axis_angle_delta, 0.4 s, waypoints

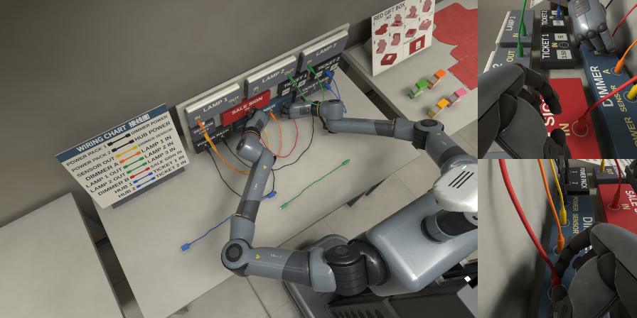R 736 -93 43, 79 6 -61, 9 97 21, 0, tips 15 34 107, 25 55 109, 6 45 64, -14 42 57. L 702 114 188, 80 -1 -60, -14 97 -22, 8, tips 17 -29 107, 25 -64 109, 6 -44 75, -13 -40 66. Base. Camera 122 505 1279, 37 -22 -90, -50 -86 0

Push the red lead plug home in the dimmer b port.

right position: 0.5 -0.1 -0.2; rotation: -1.00 -0.01 -0.02 17.2; thumb: 0.6 2.3 -1.3; index: -0.2 -2.3 -1.8; middle: 0.0 0.0 -0.1; ring: 0.0 -0.1 0.0
left position: 0.1 0.0 -0.1; rotation: -0.17 0.98 -0.04 0.1; gripper: 0.8; thumb: 0.0 0.0 0.0; index: 0.0 0.0 0.0; middle: 0.0 0.0 0.0; ring: 0.0 0.0 0.0
base: 0.0 0.0 0.0
